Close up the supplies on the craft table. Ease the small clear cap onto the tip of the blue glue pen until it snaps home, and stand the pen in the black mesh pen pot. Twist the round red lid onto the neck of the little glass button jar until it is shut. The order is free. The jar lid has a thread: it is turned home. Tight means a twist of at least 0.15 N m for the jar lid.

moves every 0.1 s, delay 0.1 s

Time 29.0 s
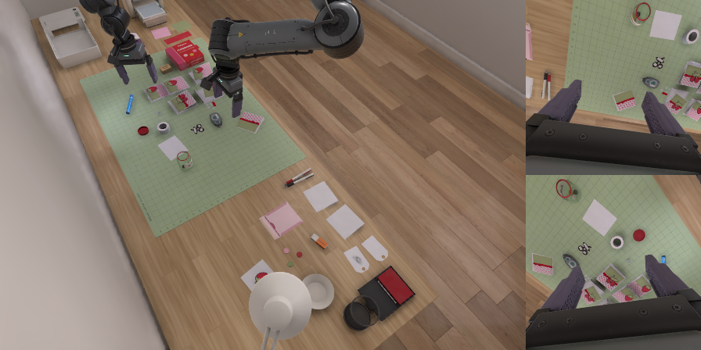C557 R396700481506600493400506500094e385608554 L475697447490599501439493579094e545607414

hold
R499497502498499499500 L494499502500501500500
R498491505494498498495 L486498505500502501496
R495486508490498496500 L474498510499504502500
R495482509486497495492 L465497513499506502497e467520502
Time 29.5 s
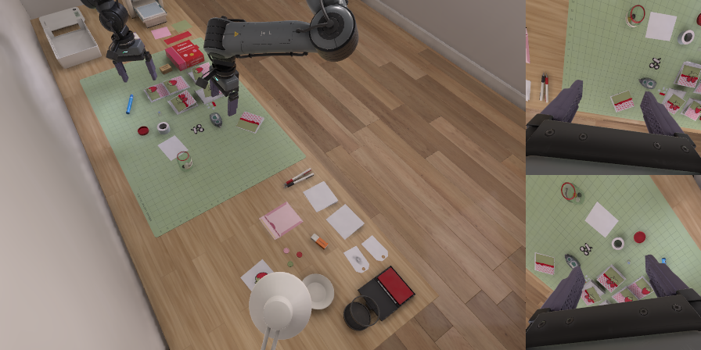C557 R395697482510598485401510497089e381608563 L469696449488599501442492581090e540612414

R494479511482495494500 L458495516499507503500e456513498
R494476512478494493497 L454495516498509504497e450506496
R494475512476495493500 L452495518498510504500e446500496
R494474512476495494497 L452494518498510504496e446495497
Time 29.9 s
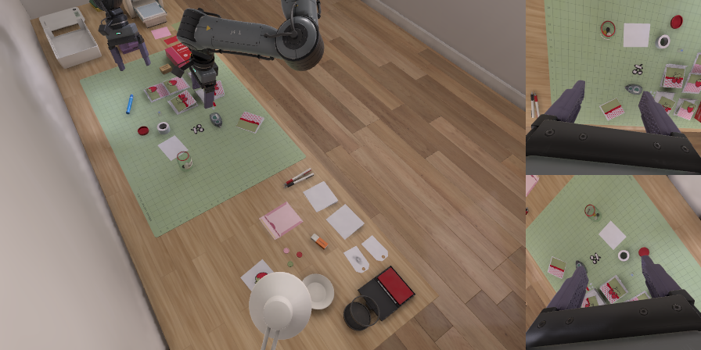C557 R393686488521588457402516486083e376608590 L449694457483599501454491588084e519615413

R494474511476495494500 L452494516498510504500e450496502
R494474511475495494497 L452495517497510504497e455502508
R494474512474496495500 L452495518497511505500
R494475513475497495496 L452494518497511505497
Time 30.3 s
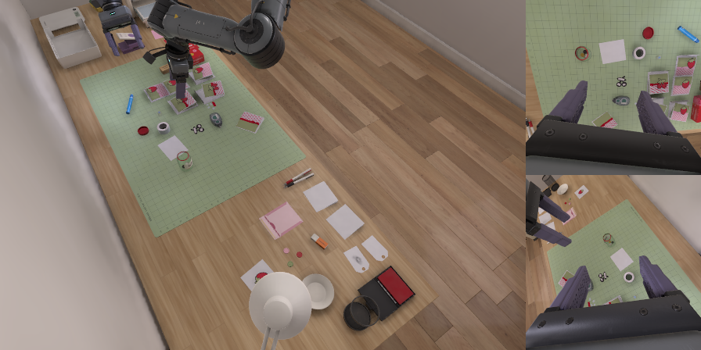C557 R390674493531564430405516473077e379607613 L427692465477597500469493595077e498615416

R494474513475497495500 L453494517497510504500
R493472513474497496497 L452494517497510504497
R493473514475498497500 L452494518497510504500
R493474515477499497500 L453494517497509504500
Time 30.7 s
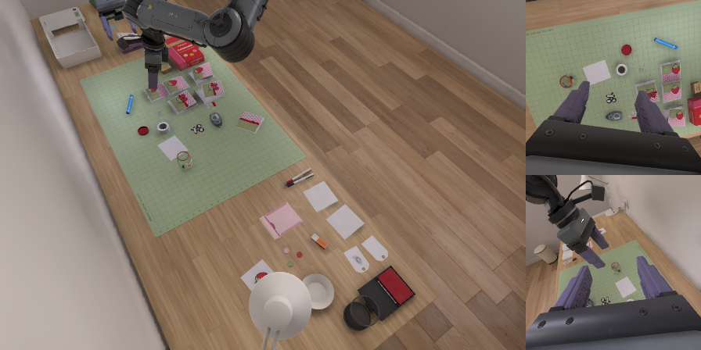C557 R388662499537532413407509464070e385607626 L406689473471596500485496599071e481616424

R493475514479499497500 L455494516497508504500
R494478513481499497496 L460495515497507504497
R494481512485500498500 L466496512498505503500
R495484511489500499500 L472497510499503502500
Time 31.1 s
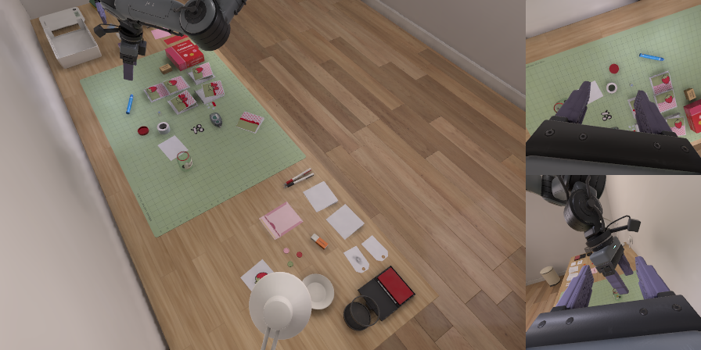C557 R385652505538506408408501462066e389608632 L387687479466594499496499600068e468614433

R496487509493500499500 L478497508
R497491506 L485498506
R498494503 L491499504
L496499501
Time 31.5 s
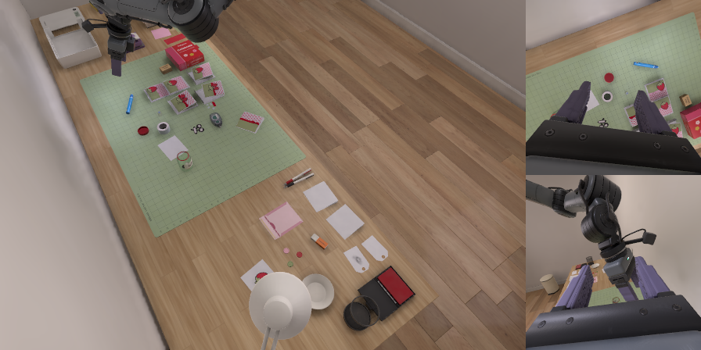C557 R383647508538500408408500462066e390607635 L380686482466594499497500600068e463612437

hold
hold
hold
R500502500 L501502500
R500505500e500504501 L501505500e500505500
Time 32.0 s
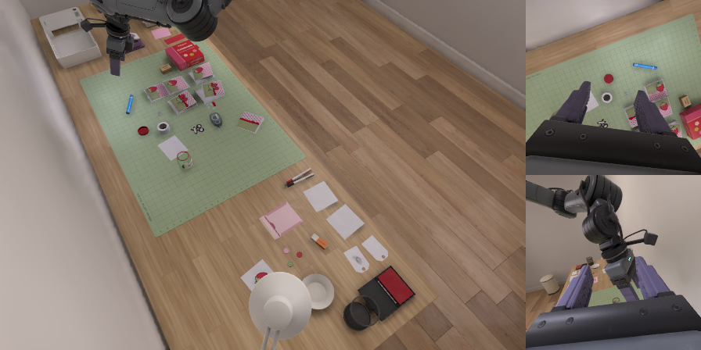C557 R383647508538500408408500462066e390607634 L380686482465594499497500600068e463612437

R501509500e500509501 L500509500e499509500
R501512500e500513501 L500513500e499513500
R500516500e500516501 L500516500e500517500
R499521500e500520500 L500520500e500520500
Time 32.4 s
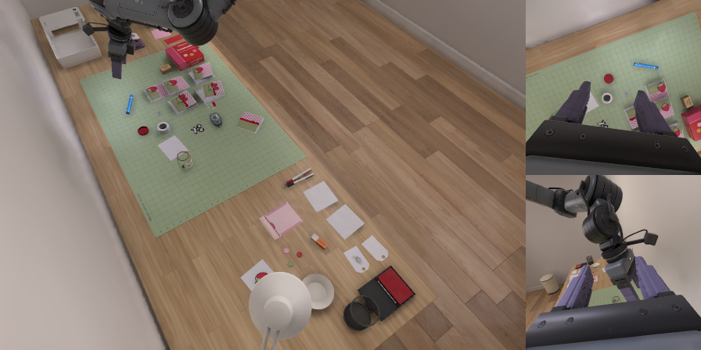C557 R383652508538500408408500462066e390613635 L380691482465594499497500600068e462618437

R500524500e500522499 L500524500e500522501
R500525500e500523499 L500526500e500523501
R500524500e500522500 L500524500e500522501
R500521500e500521500 L500520500e500521500
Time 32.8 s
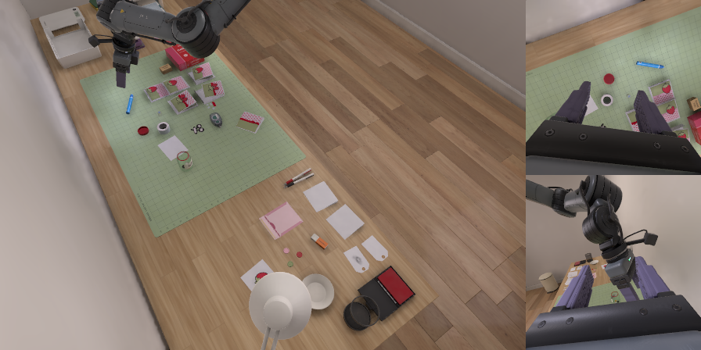C557 R383663508538500408408500462066e390623634 L380702482466594499497500600068e463628438

R500519500e500520501 L500519500e500520500
R500520500e500520501 L500520500e500520500
R500521500e500521500 L500521500e500521500
R500521500e500521500 L500521500e500521500
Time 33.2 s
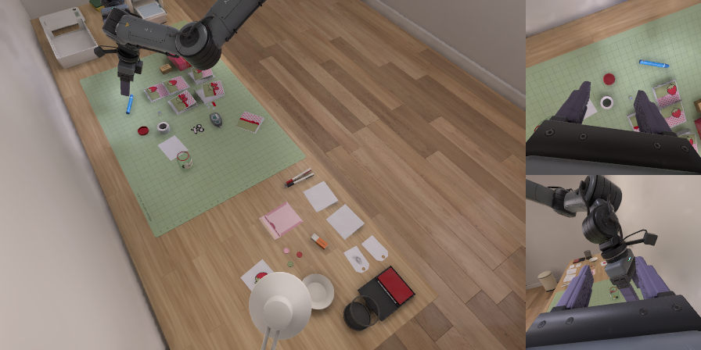C557 R383672508538500408408500462066e390633634 L380711482465594499497500600068e463637438

R500520500e500520501 L500520500e500520500
R500520500e500520500 L500520500e500520500
R500520500e500520500 L500520500e500520500
R500521500e500520500 L500521500e500520501
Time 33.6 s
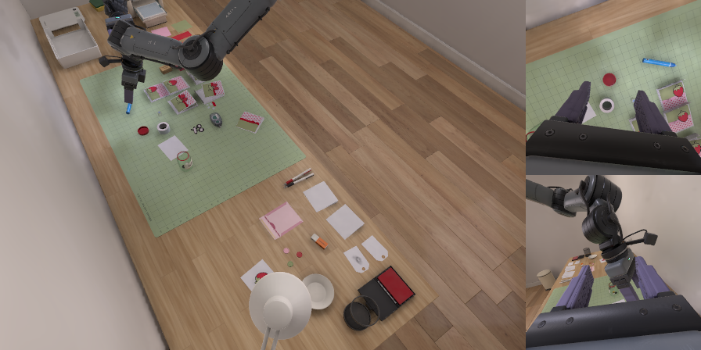C557 R383682508538500408408500462066e390642634 L380720482465594499497500600068e463647438

R500520500e500520500 L500520500e500520500
R500520500e500520501 L500520500e500520500
R500521500e500521500 L500520500e500521500
R500521500e500521500 L500520500e500521500
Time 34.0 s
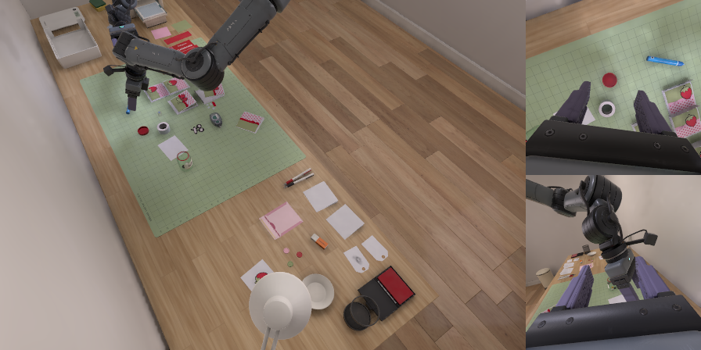C557 R383691508538500408408500462066e390651634 L380730482465594499497500600068e463656438

R500520500e500521501 L500520500e500521500
R500521500e500521501 L500521500e500521500
R500520500e500520501 L500520500e500521500
R500521500e500521500 L500521500e500521500
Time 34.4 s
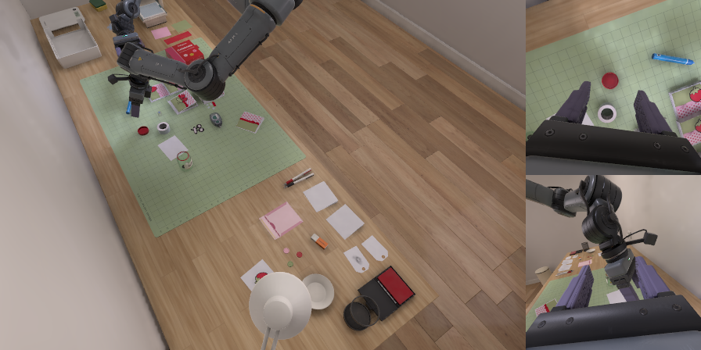C557 R383701508538500408408500462066e390660634 L380739482465594499497500600068e463665438

R500520500e500521500 L500521500e500521500
R500520500e500521500 L500521500e500521500
R500521500e500521500 L500521500e500521500
R500519500e500520501 L500519500e500520500
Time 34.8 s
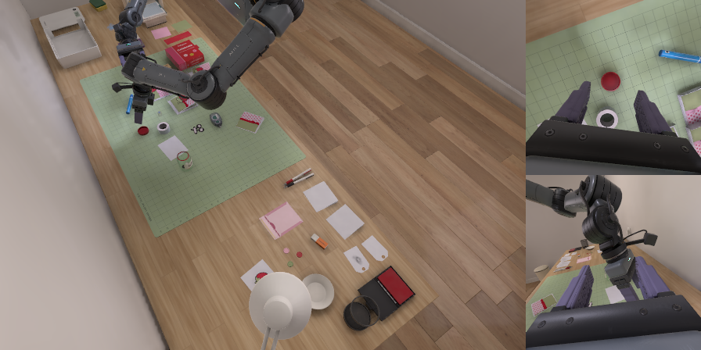C557 R383710508538500408408500462066e390670634 L380748482465594499497500600068e463675438

R500515500e500518502 L500515500e499518500
R500511500e500513502 L500510499e499514499
R500507500e500508501 L500507500e499508500
Le499502501
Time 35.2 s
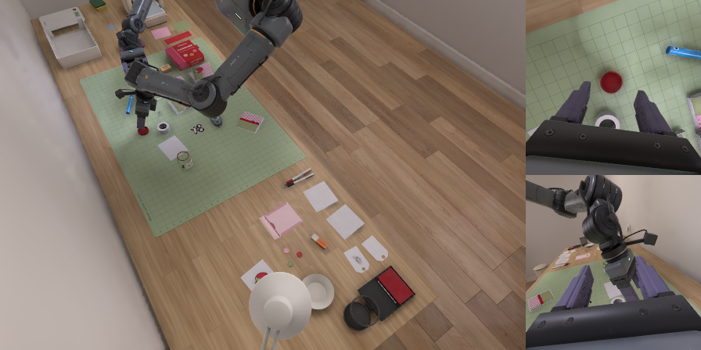C557 R383716508538500408408500462066e390676635 L380754482465594499497500600068e462681437

hold
hold
hold
hold
L496510499499500500495
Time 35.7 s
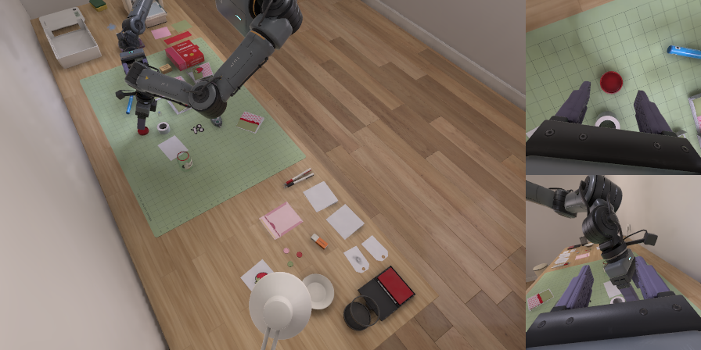C557 R383716508538500408408500462066e390676635 L380755482465594499497500600068e462681437

L493519498499500500490
L492524498
L491525498
L493520499
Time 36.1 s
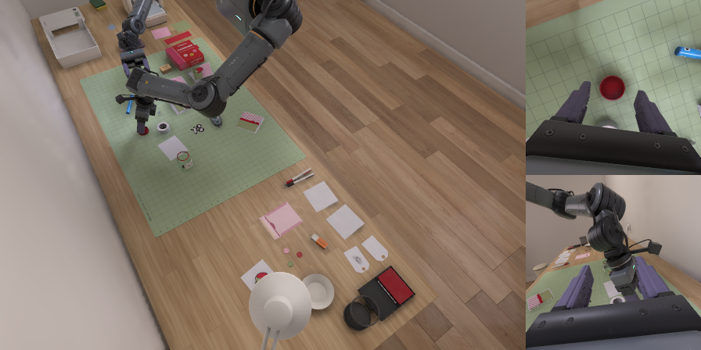C557 R383716508538500408408500462066e390676635 L377763482466594498497501600058e461683441

L496513499
L497507500
L499504500
hold
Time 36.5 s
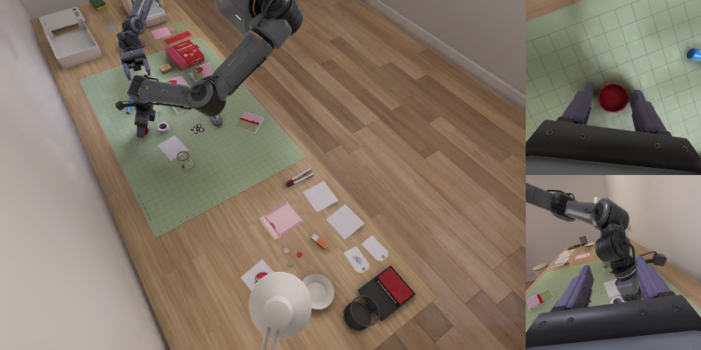C557 R383716508538500408408500462066e390676635 L375768482466594498497501600058e460684443

hold
L500500500500500500478
hold
hold
hold
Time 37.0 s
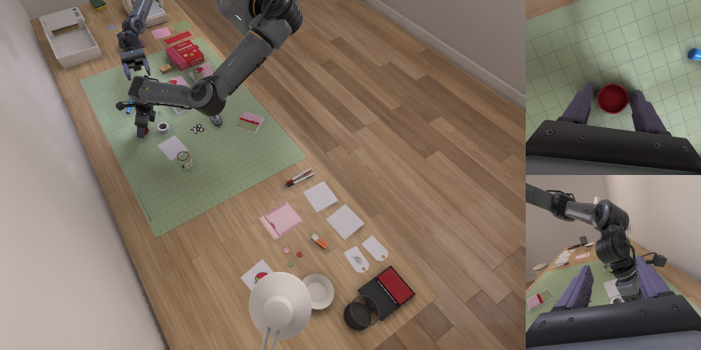C557 R383716508538500408408500462066e390676635 L375769482465594498497501600053e460684443

hold
hold
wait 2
L501492500
L502483501501500501500
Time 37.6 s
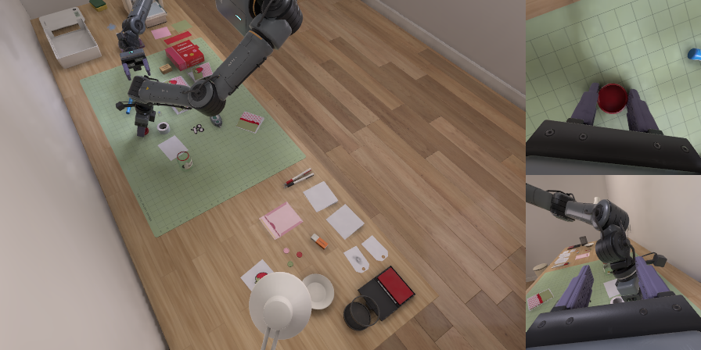C557 R383716508538500408408500462066e390676635 L375768482466594498497501600044e461684442

L501477502506498504500
L502475503513495508500
L504475503518494510500
L505475503521494511500
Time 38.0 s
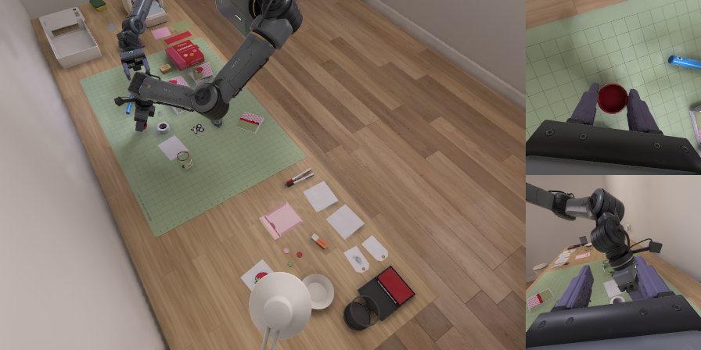C557 R383716508538500408408500462066e390676635 L376758483457590509492487599044e469685433

R501500497 L505475502522494511500
R503501493 L505475502523494511500
R504502490 L506477500524494510500
R505501488500500500497 L508478499524495509500
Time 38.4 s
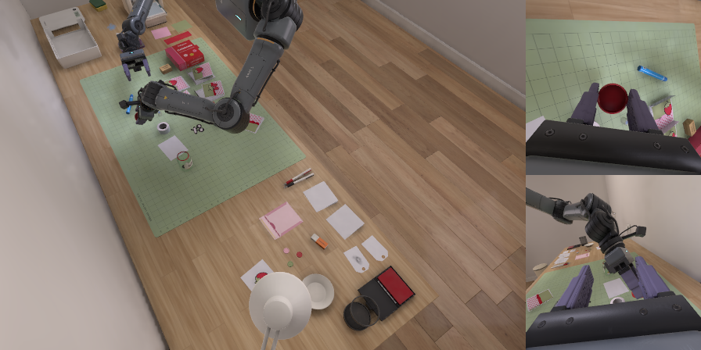C557 R384716506538500408408500462066e390677633 L378747484442575532488453588044e487689424

R506501485 L509478499525496508500
R507502483 L510478498525497507500
R507502482 L511479497525498507500
R507502483 L512479496525499506500
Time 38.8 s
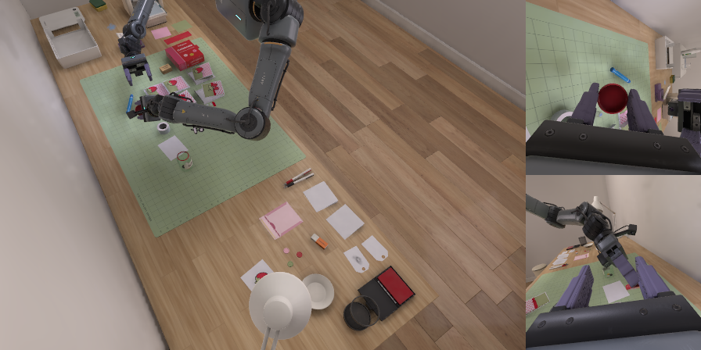C557 R387717499539500408408500461063e389681628 L383736483432552552490423563044e502693421

R507502485 L512479496526500505500
R506502487 L512479495525501505500
R504502488500501500500 L513481495523502504500
R504501489 L512482496521502503500
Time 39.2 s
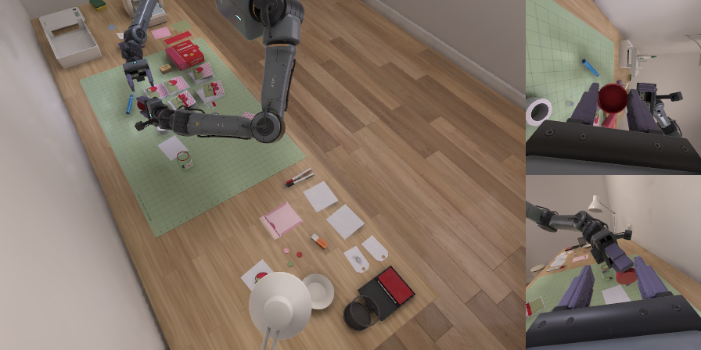C557 R390718492538500408408500462063e388684624 L388727480430524567497405530044e512695422

R504501491 L511484495517502503500
R503501493 L510486496514503502500
R503501494 L507489497510502501500
R502501495 L505492498507501501500
